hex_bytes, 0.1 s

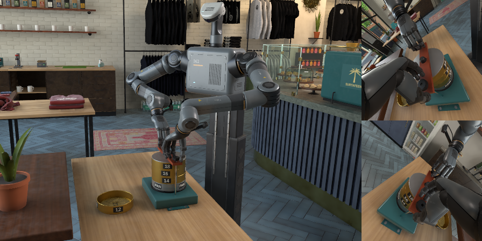R -74 517 1677, -1 100 0, 35 1 -94, 46, tips 16 15 123, 26 78 125, 6 78 125, -15 78 121. L -8 518 1479, 1 100 1, 61 0 -79, 47, tips 17 -15 124, 26 -78 125, 6 -78 125, -15 -77 121. Base. Camera 746, 0 23 97, 100 -2 0

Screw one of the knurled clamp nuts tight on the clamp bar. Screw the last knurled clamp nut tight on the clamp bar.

7F37FA8068037F15C184D8008008008008008008008008008008008008048067FE7F3808623842800800800800800800800800800800800800800800800
